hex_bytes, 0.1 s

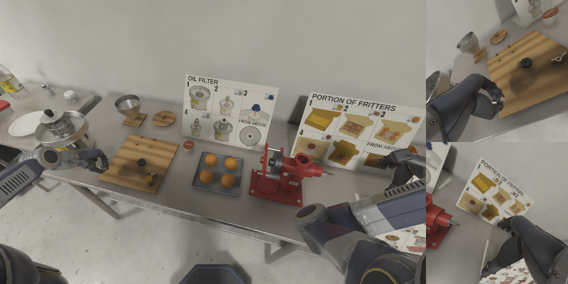R 477 454 247, 0 100 0, 42 0 91, 96, tips 15 -12 123, 21 106 124, 4 106 125, -13 107 122, -28 104 102. L -452 642 395, 4 100 -4, -15 -4 -99, 3, tips 14 -37 124, 26 -53 125, 8 -57 125, -10 -41 57, -22 -41 52. Base. Head 0 50. Camera 1526, 0 77 64, 100 0 0

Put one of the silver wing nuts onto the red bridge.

80080080080080080000080080080080080080080080080080080080080080080091F7B17A77808A9782FFF800800800800800800800800800800800800800800800800800800800800
